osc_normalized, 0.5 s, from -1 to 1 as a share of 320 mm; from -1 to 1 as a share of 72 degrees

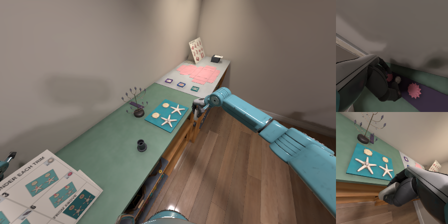R 621 -178 157, 0 -1 -100, 92 38 0, 21, tips 16 28 124, 21 64 126, 5 63 125. L 244 739 30, 1 0 -100, 44 -90 0, 18, tips 17 -24 107, 17 -69 108, 7 -44 74. Base. Head 0 44. Camera 131 0 646, 72 0 -70, 0 -100 0

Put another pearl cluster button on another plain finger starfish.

[0.000, 0.000, 0.000, 0.000, 0.000, 0.000, 0.88, 0.000, 0.000, 0.000, 0.000, 0.000, 0.000, 0.000, 0.000, 0.000, -0.026, -0.005, 0.003, 0.000, 0.000, 0.000, 0.63, 0.000, 0.000, 0.000, 0.000, 0.000, 0.000, 0.000, 0.000, 0.000, 0.000, 0.000, 0.000, 0.000, 0.000]
